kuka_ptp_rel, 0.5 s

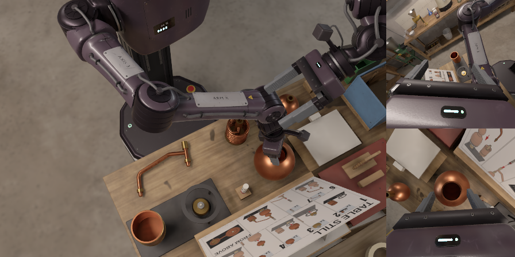R joints 95 -2 -113 73 -55 0 128, 547 107 910, 24 20 -95, 63 -78 0, 80. L joints 113 33 -81 73 -67 56 27, 536 6 1331, -13 -84 -53, -78 42 -47, 110. Torso joints 760. Base. Camera 721 -323 2022, -32 21 -93, 56 83 -1

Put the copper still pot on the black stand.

R: PTP_REL {A1 -0.15, A2 -0.21, A3 -0.09, A4 -0.37, A5 0.06, A6 0.04, A7 -0.13}
L: PTP_REL {A1 0.01, A2 0.11, A3 -0.03, A4 0.01, A5 -0.03, A6 0.08, A7 -0.09}
